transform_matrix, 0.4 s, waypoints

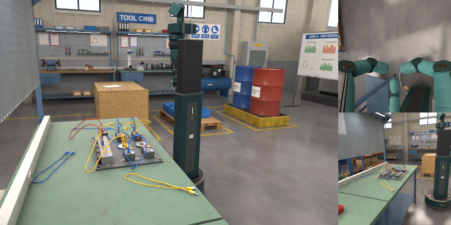R 345 -180 998, 43 34 -84, -66 -52 -55, 24, tips 0 -20 136, 18 10 136, -18 10 136. Base. Camera -1776 1449 1414, 78 -58 -24, -60 -80 2
matrix: 0.621 -0.658 0.426 0.345 -0.784 -0.518 0.342 -0.180 -0.004 -0.546 -0.838 0.998; gripper: 0.024; thumb: 0.000 -0.020 0.136; index: 0.018 0.010 0.136; middle: -0.018 0.010 0.136
base: 0.000 0.000 0.000

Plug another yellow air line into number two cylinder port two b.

matrix: 0.627 -0.654 0.422 0.346 -0.779 -0.527 0.341 -0.178 -0.001 -0.543 -0.840 0.998; middle: -0.017 0.010 0.136
base: -0.099 0.011 -0.219
